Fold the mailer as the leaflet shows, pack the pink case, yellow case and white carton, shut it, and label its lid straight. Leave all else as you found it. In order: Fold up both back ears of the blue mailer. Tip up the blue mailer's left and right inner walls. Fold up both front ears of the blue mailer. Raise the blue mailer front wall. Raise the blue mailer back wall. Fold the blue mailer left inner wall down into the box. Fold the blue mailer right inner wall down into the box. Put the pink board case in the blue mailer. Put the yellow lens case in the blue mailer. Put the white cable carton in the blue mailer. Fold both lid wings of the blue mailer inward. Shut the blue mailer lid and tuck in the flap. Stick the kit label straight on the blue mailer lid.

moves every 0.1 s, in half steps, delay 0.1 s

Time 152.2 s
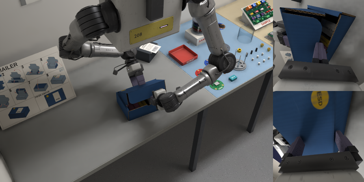C544 R497802574530571437469570564094e414737572 L515802552465557574525582449000e596752562

hold
hold
R497502497505500502500 L496510501498498501500
R494506496513498506500 L496518501
R495508493522498511500 L496524500500498500500
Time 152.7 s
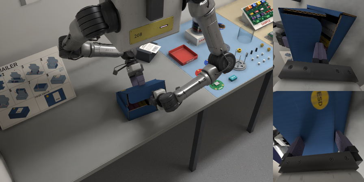C544 R496803573529575440468567567094e413736572 L515804553464557574525582448000e596752563

R501510491527500513500 L499524496
R506510493529500514500 L501516497
R506512493529500514500 L501506497
R506514493529500512500
R504514494526500511500 L499500498
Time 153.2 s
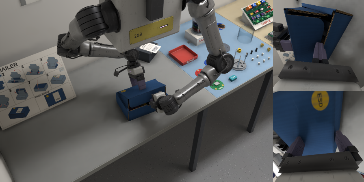C544 R497805572520590460461544581094e413735573 L515807552464557573525582449000e594753562

R502512495518500508500
R500510496511500506500 L500498500
R500512496509500505500 L502496495
R501512497511500506500 L507492486
R501514497516500509500 L512488476495500498500
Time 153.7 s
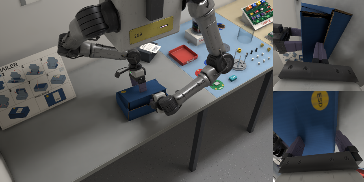C544 R497806572515594469459534585094e414735574 L515807550464557573525582449000e595752562

R501516497522500511500 L514482471490500496500
R499516498526500511500e511516489 L515472468484500493500
R500514500527500513500 L517460467479500491500
R500514500527500513500 L516452470478500489500
R501512502524500512500 L512454476479500491500
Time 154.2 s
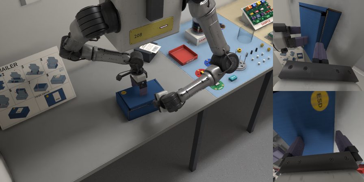C544 R497809571507599487457515589094e416738572 L519800543467568565530573439000e599750559

R499510503519500510500 L507472486487500494500
R499508503516500507500 L503490497
R499506503510500504500
hold
L500500500
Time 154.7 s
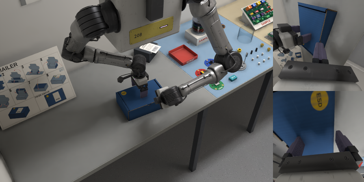C544 R497810571501600499456501590094e419740572 L520795541470574560532567433000e602748557

hold
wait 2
R499500503500498500500 L518496519502500499530
R497490503496500500500 L540492540
R496470506 L567486566503500501500
R495454509499500498500 L583484583503498503500
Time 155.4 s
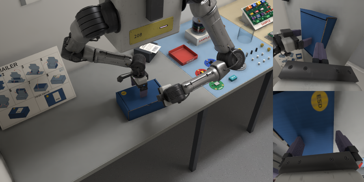C544 R497807572501600497456503590094e418738573 L527794548470573561532568434000e609745564

R476452505 L585484600506496504500
R452458504503500501500 L576486610508494503500
R426468504503500503500 L552492621508490503500
R417480503503500503500 L532498629506484504500
R425488502 L508504634506478504500
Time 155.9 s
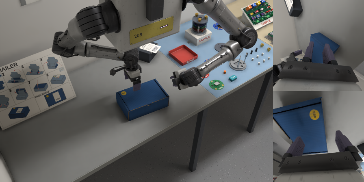C544 R484797573501600499456501590094e404730572 L544791577463569562535572440030e625731592

R447492502503500501500e451482470 L494506636507474506500
R474494500e474496474 L487508634507472506500
R491498499 L487508634505472507500
R501500502 L486510633504472505500
L485510635506472504500
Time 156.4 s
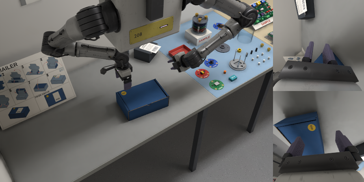C544 R476796573500600500456500590094e398728567 L541793612445564554544577454030e627717616

L484508633507472506500
L485508631507474506500
L486508628506474504500
L487508615504476505500e493486524
L491506592503480503500e493496516
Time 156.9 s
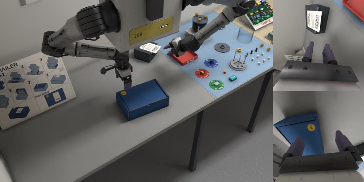C544 R476796573500600500456500590094e398728567 L537795643432559544549581468030e626710626

L494506561503486501500
L497502531
L498500512
hold
hold
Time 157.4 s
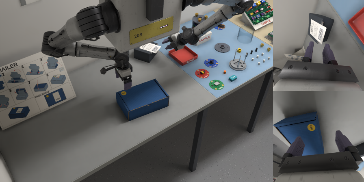C544 R476796573500600500456500590094e398728567 L536796654428557539551582473030e624709629

hold
hold
hold
L499500498
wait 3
R500500500500500500460 L493518505507500512500e492524490
R500500500500500500460 L487536511511500523500e478548487
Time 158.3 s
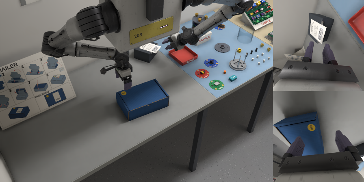C544 R477796573500600500456500590094e398728567 L535797654426555540548584475030e624711628

R497500499500500500460 L477552513517500532500e461568488
L471556518520500539500
R500500500500500500460 L465546516518498536500
R500500500500500500460 L465526516513498527500
R502500499500500500460 L469510519509500518500
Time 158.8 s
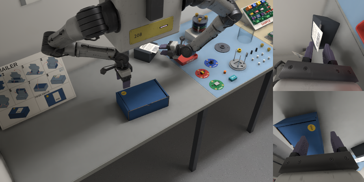C544 R476796573500600500456500590058e398728567 L528808658414525545522597488030e611728627

R501500502500500500460 L471506518508500514500
R500500500500500500460 L477504511506500509500
R500500500500500500460
hold
L503500501500500500500
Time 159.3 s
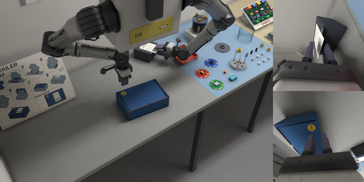C544 R476796573500600500456500590013e398728567 L523809661413517546515598492030e606732627

hold
hold
L499500498500500500470
hold
hold
hold
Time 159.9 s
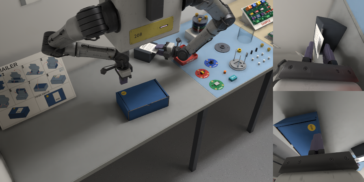C544 R476796573500600500456500590000e398728567 L523809661413517545515599492028e606732627

hold
hold
hold
hold
hold
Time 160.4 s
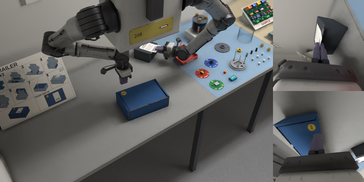C544 R476796573500600500456500590000e398728567 L523808661412516546514599492000e606732627

hold
L501484502
L499462503
L499438503498500494500
L499428498496500491500e548452502
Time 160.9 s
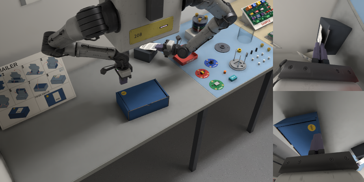C544 R476796573500600500456500590000e398728567 L523802661413518546516598492000e610727628

L497424488494502490500
L495430470494506490500
L489454435495512493500
L484482401496516495500
L479502377497520497500
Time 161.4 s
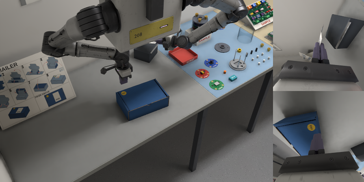C544 R477796573500600500456500590000e398728567 L521788649418527551523596485000e620721623

L480506373497524499500
L480508374497524499500
L481508372497524497500
L480506373497522497500
L480506373497522497500e475558398
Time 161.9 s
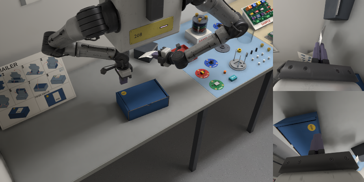C544 R476796573500600500456500590000e398728567 L517789616431531566521595478000e617735605

L481506370497524497500
L481506370497524497500
L481506372499522498500
L482506374499522498500
L482506374497522497500
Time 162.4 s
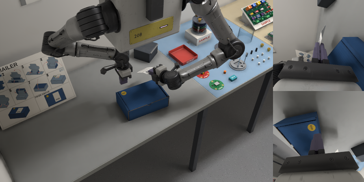C544 R476796573500600500456500590000e398728567 L512791583447533578518594472000e608747576

L483506382497522497500
L486506405497518499500
L491504433497512499500
L496502467
L498500490500502500500
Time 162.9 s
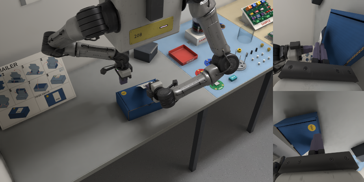C544 R476796573500600500456500590000e398728567 L509792561459536584515593467000e598749556

hold
hold
hold
hold
hold
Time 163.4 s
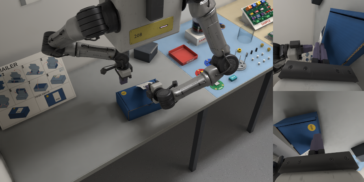C544 R476796573500600500456500590000e398728567 L509792561459536584515593468000e598750556

L501502502
hold
L501500502
hold
hold
R523502504 L501508497499500498500
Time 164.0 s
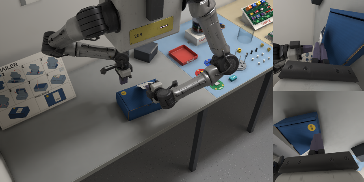C544 R476796573500600500456500590000e398728567 L509792561459536584515593468000e598750556

R549504509503500501500 L501514497497500499500
R566506510 L503518497497500497500
R568506509503500501500 L503518497497500497500
R564508509503500501500 L502520493495500498500
R561512508 L502524493494500496500
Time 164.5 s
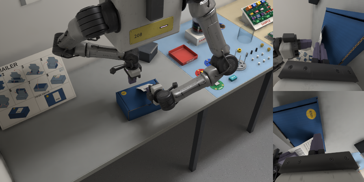C544 R491798575499600502456498590000e412735573 L509796560459539583517592465000e597750556

R551520503 L503528492491500495500
R538530498 L503530492487500494500
R528534495 L503532492487500494500
R526534496 L503530492487500494500
R516528498 L502518495
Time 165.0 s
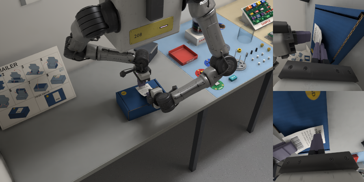C544 R501805575499600502456497590000e422740573 L510804558461548579521587457000e596750555

R507524497 L501508497
R499520498 L501502497499500498500
R499520498
R500512500
L500500500
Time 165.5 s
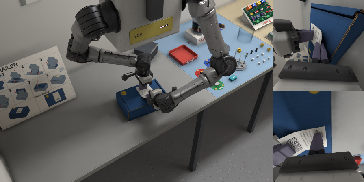C544 R502809575499600503456497590000e424741572 L511805558462550578522587455000e596750555

hold
hold
L500498500500500500500
L500498500500500500514
hold
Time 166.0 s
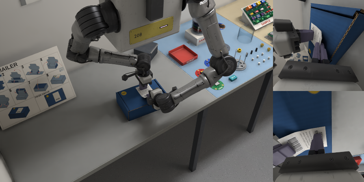C544 R502809575499600503456497590000e424741572 L511805558462550578522587455000e596750555

L501500497
L501498497
L502498495
L505500491
L509502484e503494486
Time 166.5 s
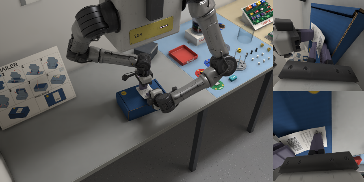C544 R502809575499600503456497590000e424741572 L511805557462550578522587455014e596750555

R501500497 L515500473497500499500
R502492495 L521496460495500498500
R508486482 L522490457490500496500
R514488471 L521484461486500493500
R519498462 L535478480484500491500
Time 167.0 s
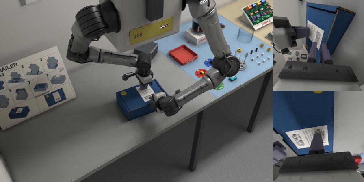C544 R504807572499600502456497590000e425742572 L515803548464556574525583450014e599747550

R518508465 L555476498479500491500
R513512478 L581476520473500487500
R507514491 L597476533470500484500
R502512499 L606482550471500486500
R500510500 L608488565471500488500
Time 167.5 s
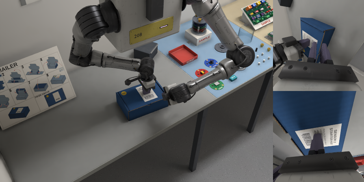C544 R506809567499600503456497590000e427745569 L536797553471576559533565432014e619736560

L603494571473500487500
R500508500 L597494565476500488500
R500500500 L576496550481500490500e548444571
R502492495 L553496537486500493500
R508486482 L526498516
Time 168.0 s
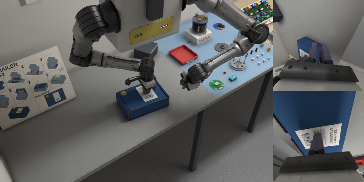C544 R507809566499600503456497590000e427745569 L558795568479588542539547421014e634721582

R513488469
R519498460
R517508461
R512514476 L500500500
R504514490
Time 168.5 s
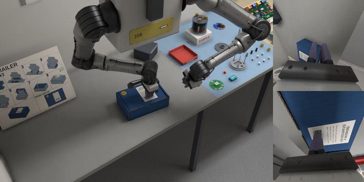C544 R510809558499600502456497590000e431748566 L559795569479588542539547421014e634720583

R499512498
R500510500
hold
hold
R500510500500500500500
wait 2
R500484500500500500540 L500500500500500500540
R496458500500500500540 L500500500500500500540
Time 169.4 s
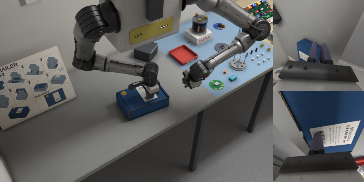C544 R511809558499600503456497590000e431748566 L559795569479588542539547421014e634720583

R483438496500500500540 L500498500500500500540
R461438488500500500540 L500500500500500500540
R429460472500500500540 L500500500500500500537
R401482462498500501540
R383498454497500499540
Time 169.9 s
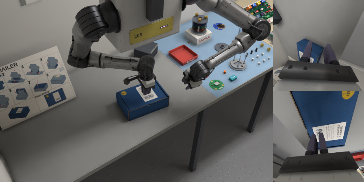C544 R500797554499600503456497590018e418744565 L559795569479588542539547421045e635720583

R376500453497500499537
R375502451
R378500452
R385500453497500499500
R392500457
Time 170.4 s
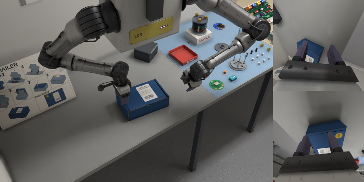C544 R469797542500600501456499590060e388729550 L559795569479588542539547421060e635720583

R416500467
R441500476
R470502488
hold
hold
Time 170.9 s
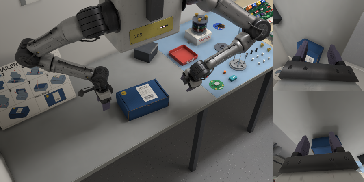C544 R453797535500600500456500590060e377720540 L559795569479588542539547421060e634720583

hold
hold
hold
hold
hold
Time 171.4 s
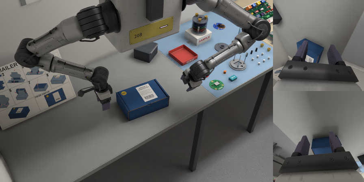C544 R453797535500600500456500590060e377720540 L559795569479588542539547421060e634720583

hold
hold
hold
hold
hold
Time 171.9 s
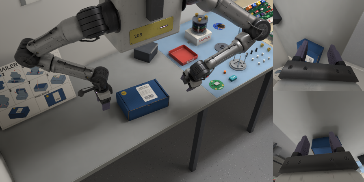C544 R453797535500600500456500590060e377720540 L559795569479588542539547421060e634720583

done
